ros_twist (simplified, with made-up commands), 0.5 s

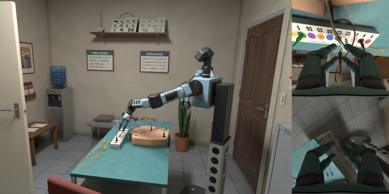R 373 -321 191, -2 -10 -99, -100 0 2, 24, tips 18 -20 131, 19 20 131, -19 20 131, -19 -20 131. L 592 421 126, 30 29 -91, -64 77 4, 18, tips 19 17 132, 19 -17 132, -19 -11 131, -19 11 131. Base. Camera -498 1509 693, 60 -78 -19, -79 -62 2

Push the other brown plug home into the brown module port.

right_twist: {linear: {x: 0.000, y: 0.000, z: 0.000}, angular: {x: 0.00, y: 0.00, z: 0.00}}
right_gripper: {position: 0.023}
right_thumb: {thumb_x: 0.000, thumb_y: 0.000, thumb_z: 0.000}
right_index: {index_x: 0.000, index_y: 0.000, index_z: 0.000}
right_middle: {middle_x: 0.000, middle_y: 0.000, middle_z: 0.000}
right_ring: {ring_x: 0.000, ring_y: 0.000, ring_z: 0.000}
left_twist: {linear: {x: 0.003, y: -0.002, z: -0.052}, angular: {x: -0.03, y: -0.02, z: 0.02}}
left_gripper: {position: 0.017}
left_thumb: {thumb_x: 0.000, thumb_y: 0.000, thumb_z: 0.000}
left_index: {index_x: 0.000, index_y: 0.000, index_z: 0.000}
left_middle: {middle_x: 0.000, middle_y: 0.000, middle_z: 0.000}
left_ring: {ring_x: 0.000, ring_y: 0.000, ring_z: 0.000}
cmd_vel: {linear: {x: 0.000, y: 0.000}, angular: {z: 0.000}}
